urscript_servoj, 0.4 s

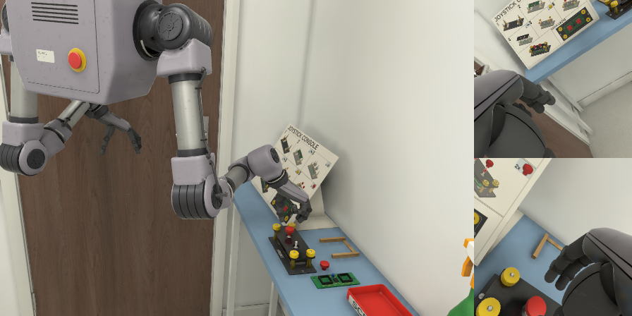R joints -17 14 106 -19 -70 64, 355 -420 910, 0 0 -100, 60 -80 0, 39, tips 15 20 124, 23 73 125, 5 74 126, -11 40 66, -27 38 59. L joints -17 -2 139 25 -94 -39, 320 190 1019, 0 0 -100, -70 72 0, 96, tips 15 12 123, 26 -105 124, 5 -106 125, -16 -106 122, -40 -102 103. Torso joints 615. Base. Camera -721 -684 1484, 87 37 -34, 41 -91 6
servoj([-0.3034, 0.2465, 1.8549, -0.3354, -1.2173, 1.1086]) # right
rq_move(152) # right
set_thumb([0.015, 0.020, 0.124]) # right
set_index([0.023, 0.073, 0.125]) # right
set_middle([0.005, 0.074, 0.126]) # right
set_ring([-0.011, 0.040, 0.066]) # right
set_little([-0.027, 0.038, 0.059]) # right
servoj([-0.3025, -0.0290, 2.4298, 0.4300, -1.6454, -0.6747]) # left
rq_move(0) # left
set_thumb([0.015, 0.012, 0.123]) # left
set_index([0.026, -0.105, 0.124]) # left
set_middle([0.005, -0.106, 0.125]) # left
set_ring([-0.016, -0.106, 0.122]) # left
set_little([-0.040, -0.102, 0.103]) # left
set_torso([0.615])
set_base([0.000, 0.000, 0.0000])

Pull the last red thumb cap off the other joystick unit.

servoj([-0.3022, 0.2391, 1.8220, -0.3437, -1.1853, 1.1157]) # right
set_thumb([0.015, 0.019, 0.124]) # right
set_index([0.023, 0.074, 0.125]) # right
set_middle([0.005, 0.074, 0.125]) # right
set_ring([-0.011, 0.040, 0.065]) # right
servoj([-0.3030, -0.0266, 2.4302, 0.4322, -1.6447, -0.6727]) # left
